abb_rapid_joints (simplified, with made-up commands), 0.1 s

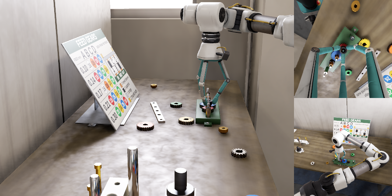R joints 84 104 -70 124 -83 96 -119, 303 -429 954, 0 0 -100, 76 -64 0, 22, tips 0 -16 199, 15 10 199, -15 9 199. Torso joints 296. Base. Camera 1200 429 1324, -57 -77 -28, -80 60 -1
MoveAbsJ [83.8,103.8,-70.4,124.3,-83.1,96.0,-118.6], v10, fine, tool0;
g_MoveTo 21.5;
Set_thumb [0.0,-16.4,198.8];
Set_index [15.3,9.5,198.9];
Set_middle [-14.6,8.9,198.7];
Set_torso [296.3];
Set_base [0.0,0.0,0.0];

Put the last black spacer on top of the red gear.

MoveAbsJ [83.3,104.1,-71.2,124.5,-83.6,94.8,-118.8], v50, fine, tool0;
g_MoveTo 6.6;
Set_thumb [0.0,-8.0,196.5];
Set_index [1.3,2.6,194.0];
Set_middle [-0.5,1.4,193.6];
Set_base [-0.1,0.0,0.0];
